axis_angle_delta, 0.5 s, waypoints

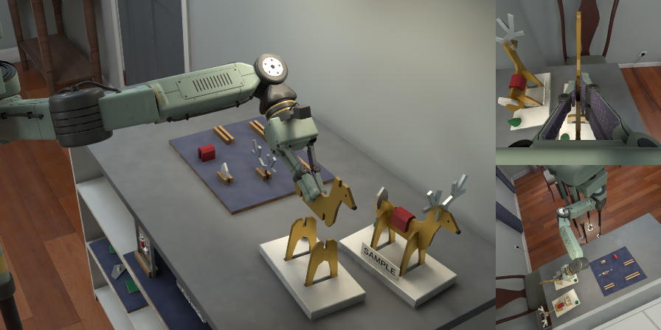R 525 -646 1023, -27 -77 -57, -95 33 0, 6. Base. Camera -220 -1204 1677, 60 59 -55, 70 -71 1

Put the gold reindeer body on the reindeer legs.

position: -0.6 -0.8 -0.6; rotation: -0.82 0.30 0.49 0.2; gripper: 0.0
base: 0.0 0.0 0.0
